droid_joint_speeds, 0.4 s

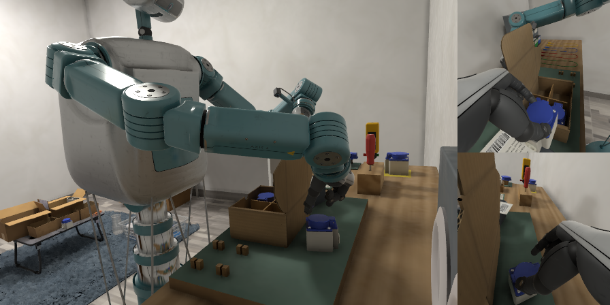R joints 74 16 -74 44 115 -67 -37, 546 -53 899, -44 24 -86, 49 87 0, 30, tips 15 15 124, 15 78 125, 6 43 74. L joints 36 36 -22 109 86 -86 3, 403 128 982, -44 -36 -82, -64 77 0, 26, tips 15 -18 124, 15 -73 125, 6 -44 63. Torso joints 326. Base. Camera 701 -682 1139, -50 85 -18, 87 49 -8

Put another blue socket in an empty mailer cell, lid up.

[0.00, 0.00, 0.00, 0.00, 0.00, 0.00, 0.00, 0.68, 0.000, 0.000, 0.000, 0.000, 0.000, 0.000, 0.000, 0.000, 0.000, 0.09, -0.44, -0.44, 0.19, -0.61, 0.20, 0.58, 0.89, 0.000, 0.000, 0.000, 0.000, 0.000, 0.000, 0.000, 0.000, 0.000, 0.000, 0.000, 0.000, 0.000]
